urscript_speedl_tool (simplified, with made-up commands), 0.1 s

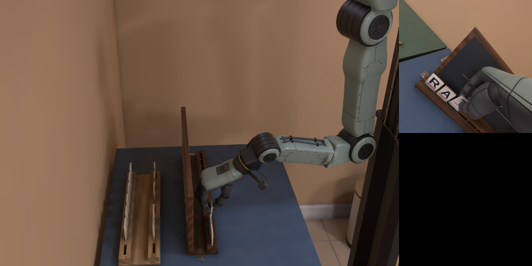R 35 975 1231, -15 98 15, -98 -14 -12, 1, tips 20 44 148, 31 65 149, 8 64 149, -13 51 67. Camera 1060, 0 50 86, 100 0 0

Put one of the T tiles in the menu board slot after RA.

speedl(in_tool([0.005, -0.005, 0.024, 0.00, 0.00, 0.00]), a=5)
rq_move(255)
set_thumb([0.000, 0.000, 0.000])
set_index([0.000, 0.000, 0.000])
set_middle([0.000, 0.000, 0.000])
set_ring([0.000, 0.000, 0.000])
